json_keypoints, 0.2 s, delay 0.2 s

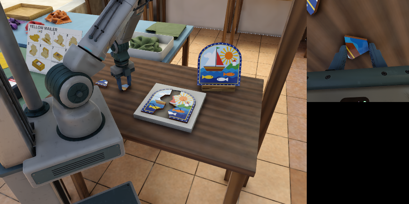R 315 329 21, 0 0 -100, 97 26 0, 45. Base. Camera 65 -648 690, 30 73 -62, 91 -41 -3
{"arm": {"points": [315.0, 328.8, 141.2, 283.7, 320.6, 21.2, 346.2, 337.4, 21.2]}, "base": [0.0, 0.0, 0.000]}

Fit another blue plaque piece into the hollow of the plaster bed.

{"arm": {"points": [316.5, 325.4, 151.0, 290.5, 319.8, 31.0, 342.6, 331.4, 31.0]}, "base": [0.1, 0.0, 0.000]}
